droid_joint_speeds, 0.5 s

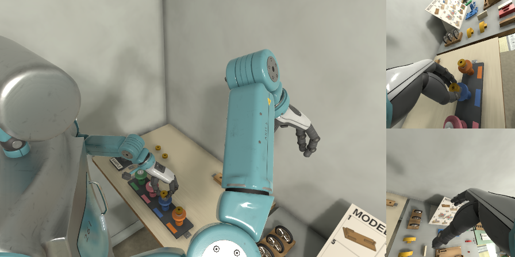R joints 102 6 -55 75 51 -108 53, 552 -30 1295, 0 0 -100, 100 0 0, 96, tips 15 -12 123, 21 106 124, 4 106 125. L joints -16 39 -6 139 25 -70 17, 324 244 898, 0 -1 -100, -95 30 0, 20, tips 15 -27 124, 24 -62 126, 7 -63 125. Torso joints 371. Base. Camera 261 -415 1670, 19 79 -59, 98 -22 3

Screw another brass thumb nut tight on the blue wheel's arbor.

[0.00, 0.00, 0.00, 0.00, 0.00, 0.00, 0.00, 0.00, 0.000, 0.000, 0.000, 0.000, 0.000, 0.000, 0.000, 0.000, 0.000, 0.00, -0.01, -0.02, -0.05, -0.02, 0.04, -0.02, 0.95, 0.000, 0.000, 0.000, 0.000, 0.000, 0.000, 0.000, 0.000, 0.000, 0.000, 0.000, 0.000, 0.000]
